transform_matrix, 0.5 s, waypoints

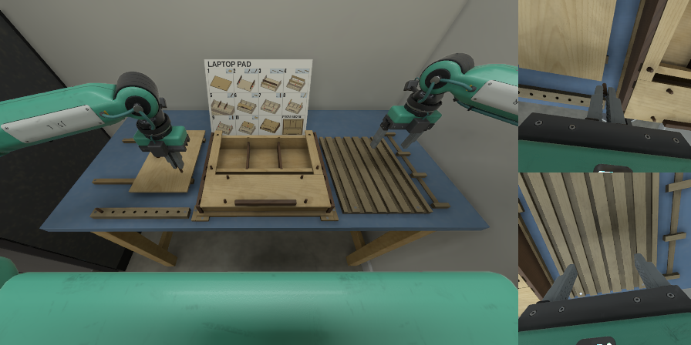R 540 -417 128, 0 0 -100, -1 -100 0, 90. L 466 240 119, 1 0 -100, 0 -100 0, 7. Base. Head 0 52. Camera 130 0 504, 62 0 -79, 0 -100 0
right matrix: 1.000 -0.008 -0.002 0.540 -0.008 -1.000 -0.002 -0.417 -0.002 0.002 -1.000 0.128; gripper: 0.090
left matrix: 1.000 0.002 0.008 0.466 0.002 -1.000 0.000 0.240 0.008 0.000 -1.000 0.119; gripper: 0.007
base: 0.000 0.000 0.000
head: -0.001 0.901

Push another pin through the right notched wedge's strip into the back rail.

right matrix: 1.000 -0.008 -0.002 0.540 -0.008 -1.000 0.000 -0.418 -0.002 0.000 -1.000 0.128
left matrix: 1.000 0.001 0.010 0.547 0.001 -1.000 -0.005 0.059 0.010 0.005 -1.000 0.130; gripper: 0.000
